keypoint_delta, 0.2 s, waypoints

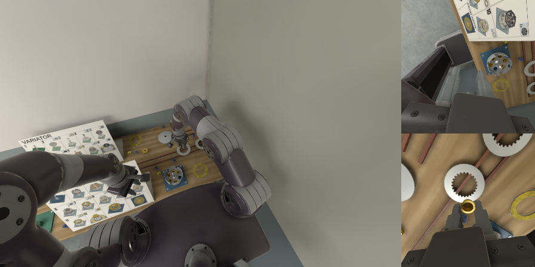R -122 806 467, 0 100 1, 93 1 -37, 24. L -268 598 148, 0 100 -1, 21 1 98, 29. Base. Camera 1757, 0 82 57, 100 0 0

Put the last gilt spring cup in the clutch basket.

R499497479513500499486499498 L500500500 B500500500
